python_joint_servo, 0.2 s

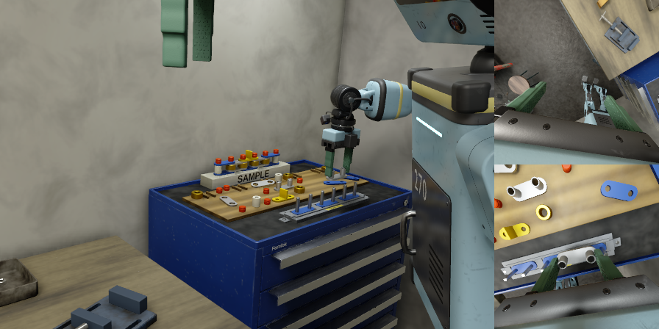R joints 97 115 -88 130 -90 90 -121, 199 -520 1054, 0 -1 -100, -70 -71 0, 65. L joints -19 146 40 67 135 -106 16, 440 362 1398, 0 0 -100, 0 -100 0, 110. Torso joints 514. Base. Camera 331 850 1418, 9 -96 -26, -99 -11 6
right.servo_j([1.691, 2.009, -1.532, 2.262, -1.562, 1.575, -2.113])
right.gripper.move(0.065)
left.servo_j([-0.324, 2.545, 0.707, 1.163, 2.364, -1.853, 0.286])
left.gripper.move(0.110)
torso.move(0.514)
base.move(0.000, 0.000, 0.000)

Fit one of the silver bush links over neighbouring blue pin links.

right.servo_j([1.683, 2.017, -1.565, 2.349, -1.578, 1.543, -2.068])
right.gripper.move(0.055)
left.servo_j([-0.330, 2.546, 0.706, 1.163, 2.364, -1.851, 0.285])
torso.move(0.515)
